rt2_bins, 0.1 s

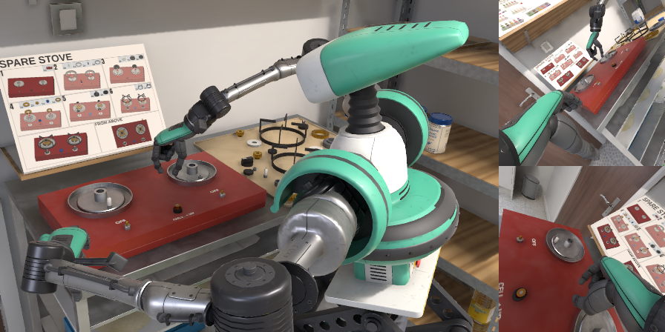R 565 -28 129, 6 2 -100, 92 38 7, 11, tips 15 28 125, 15 65 126, 6 44 74, -10 40 66, -22 39 59. L 479 382 121, 23 -32 -92, -52 76 -39, 90, tips 15 6 125, 21 -99 126, 4 -99 125, -12 -100 122, -28 -99 104. Base. Camera -115 938 729, 38 -81 -44, -89 -44 5

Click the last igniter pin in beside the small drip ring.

0 120 110 126 127 128 130 226 128 128 128 128 128 128 128 128 128 128 128 128 128 128 128 128 128 128 128 128 128 16 128 128 128 128 128 128 128 128 128 128 128 128 128 128 128 128 128 128
